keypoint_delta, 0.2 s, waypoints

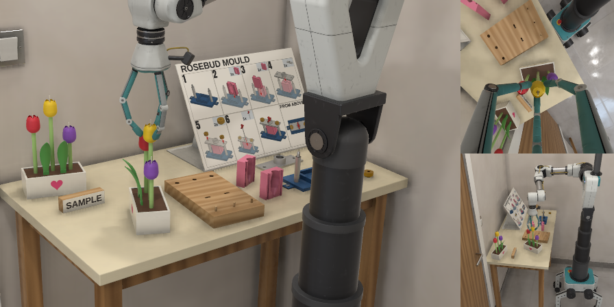R -157 569 1616, 0 100 0, -45 0 -89, 29, tips 0 -19 198, 19 11 199, -18 10 199. Camera 785, 1 36 93, 100 -4 0

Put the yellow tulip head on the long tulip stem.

R500499500503501503498501496t500497500i501501500m499501500
